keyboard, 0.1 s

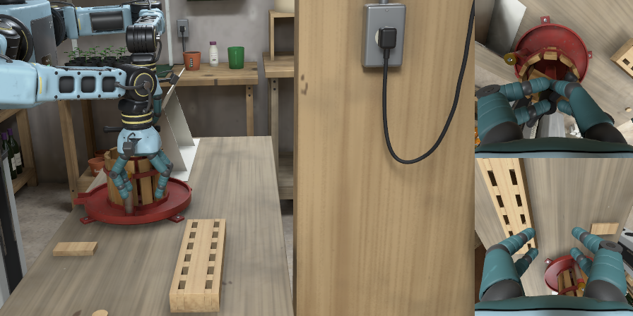R -205 426 1044, 0 100 0, -100 0 6, 53, tips 18 -35 131, 19 34 131, -19 35 131, -19 -34 131. L -238 381 1356, -1 100 0, 53 1 -85, 0, tips 1 -3 132, 19 -13 105, -19 -12 106, -19 13 106. Base. Camera 596, -1 33 94, 100 3 0

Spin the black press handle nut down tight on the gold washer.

L> a10 s15
